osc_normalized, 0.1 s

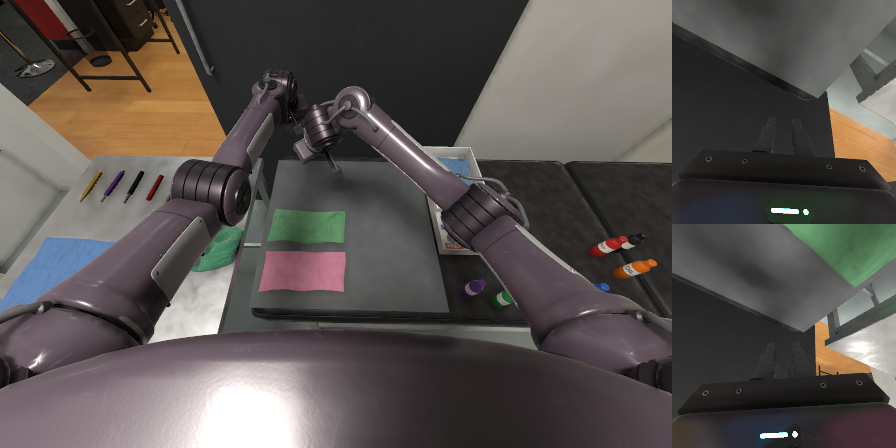R 657 69 230, 55 18 -81, -53 83 -18, 22. L 806 144 200, 43 0 -90, -33 93 -16, 22. Base. Camera 126 1 712, 52 1 -85, 1 -100 0

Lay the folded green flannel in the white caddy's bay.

[0.021, -0.058, -0.016, -0.088, 0.003, 0.052, 0.61, 0.000, 0.000, 0.000, 0.000, 0.000, 0.000, 0.60, 0.000, 0.000, 0.000]
